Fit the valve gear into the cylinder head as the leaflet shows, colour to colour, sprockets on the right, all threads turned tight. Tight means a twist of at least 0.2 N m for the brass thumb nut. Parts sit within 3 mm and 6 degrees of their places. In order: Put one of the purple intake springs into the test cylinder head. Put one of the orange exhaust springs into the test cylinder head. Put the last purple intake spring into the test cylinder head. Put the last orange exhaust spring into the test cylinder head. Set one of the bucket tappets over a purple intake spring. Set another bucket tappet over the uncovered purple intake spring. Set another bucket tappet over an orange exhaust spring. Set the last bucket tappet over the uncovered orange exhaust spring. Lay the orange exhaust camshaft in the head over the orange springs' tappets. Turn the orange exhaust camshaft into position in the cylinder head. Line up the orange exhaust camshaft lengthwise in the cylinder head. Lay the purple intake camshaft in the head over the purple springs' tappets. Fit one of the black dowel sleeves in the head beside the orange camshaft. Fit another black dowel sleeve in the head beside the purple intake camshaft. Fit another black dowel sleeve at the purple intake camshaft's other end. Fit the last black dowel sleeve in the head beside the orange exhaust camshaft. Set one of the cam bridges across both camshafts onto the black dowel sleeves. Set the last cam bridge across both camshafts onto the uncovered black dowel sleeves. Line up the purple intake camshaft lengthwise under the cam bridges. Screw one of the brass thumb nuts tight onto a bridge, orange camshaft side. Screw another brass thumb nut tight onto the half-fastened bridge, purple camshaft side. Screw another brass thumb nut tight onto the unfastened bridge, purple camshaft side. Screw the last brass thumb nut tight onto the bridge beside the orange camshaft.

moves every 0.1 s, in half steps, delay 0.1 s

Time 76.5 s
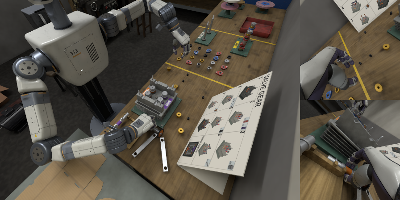C554 R490660328533592521556463575016t515531624i523563625m506562626r490540566l478539560e385647297 L536631426500600500420500560033t515477625i524429626m506430625r490460566l478461560e491596519

Rt501501500i500499500m500498499
Rt502511496i499495498m500493498r500500498l500500499
Rt503523491i498490496m500487495r500500497l501500497
Rt504531486i498486494m499485493
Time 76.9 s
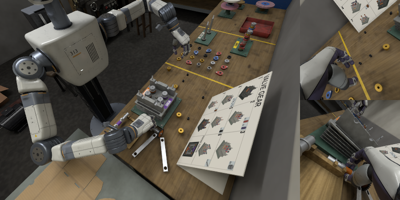C554 R490660328533592521556463575015t514532625i524561626m506562625r490540566l478539560e385647297 L536631426500600500420500560033t515477625i524429626m506430625r490460566l478461560e491596519

R500494500t504529487r500500497l501501497
R500474500500502500500i498486495r500500497l501501497
R501448502498504501500r500500497
R501434502497514504500r500500497l500500498
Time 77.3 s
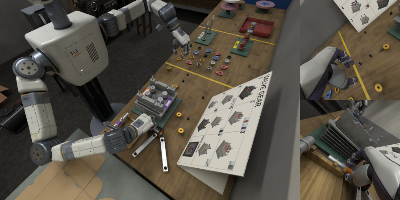C554 R490659328533592521556463574011t515534624i523560625m506560625r490540563l479539556e385646296 L536631426500600500420500560033t515477625i524429626m506430625r490460566l478461560e491596519

R499430503495524507500
R499434503494532510500t503528488i498485494r500501497l500500498
R501438502492536511500
R501442502493538512500
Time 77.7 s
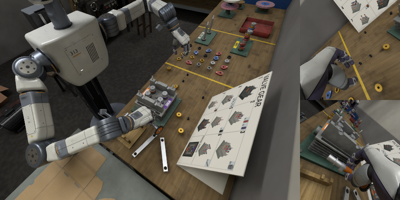C554 R490645328531594513568468566011t515534624i523561625m506560625r490540559l479540554e387640292 L536631426500600500420500560033t515477625i524429626m506430625r490460566l478461560e491596519

R502440504493538512500r499501498l500501499
R502440504495538512500
R502442504495538513500
R502448508496538515500r500502499l500501499
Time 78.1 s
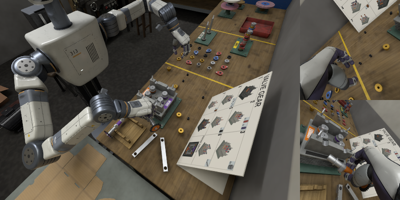C554 R490633328525597500586478547011t515534624i523560625m506560625r490541557l478541552e392632289 L536631426500600500420500560033t515477625i524429626m506430625r490460566l478461560e491596519

R503454516496538515500
R504464527498538514500
R504476536500538513500
R505486547500538513500
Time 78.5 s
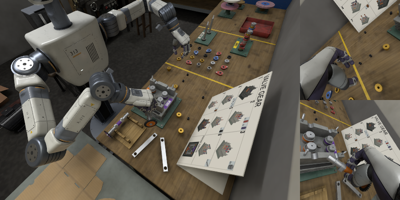C554 R490624330513599493597488522011t515534624i523560625m506560625r490543556l478542551e402623290 L536631426500600500420500560033t515477625i524429626m506430625r490460566l478461560e491596519

R506494553500538513500
R506496557501538515500
R506498557503536514500e561462530
R506498557504536513500e555444526
